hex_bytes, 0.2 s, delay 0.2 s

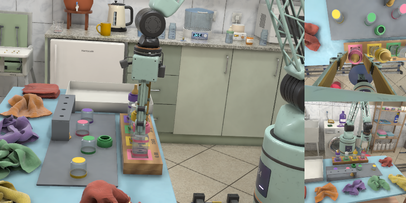R 6 526 1368, 0 100 -1, 9 1 100, 68. Base. Camera 683, 2 31 95, 100 -8 0

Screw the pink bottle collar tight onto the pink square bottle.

8008008008057F842C9CD800800800
